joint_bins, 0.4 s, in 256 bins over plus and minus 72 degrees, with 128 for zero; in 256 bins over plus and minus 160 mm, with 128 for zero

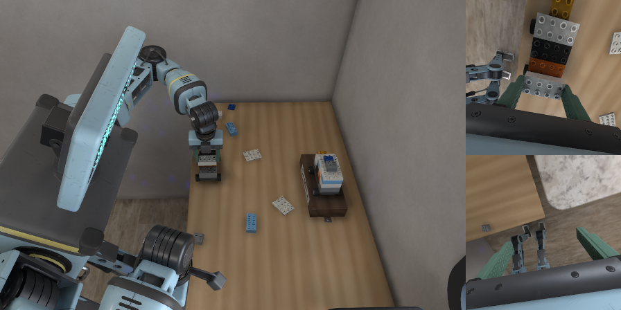R joints 150 52 -91 125 -62 97 -106, 377 -211 295, 0 0 -100, 0 -100 0, 110. L joints 127 80 -101 134 -92 86 -31, 361 345 106, -1 0 -100, 100 10 -1, 62. Torso joints 364. Base. Camera 502 -498 1066, -4 67 -74, 100 6 0

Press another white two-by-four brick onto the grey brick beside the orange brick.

128 128 128 128 128 128 128 255 124 124 127 128 124 124 133 122 128 128 128 128
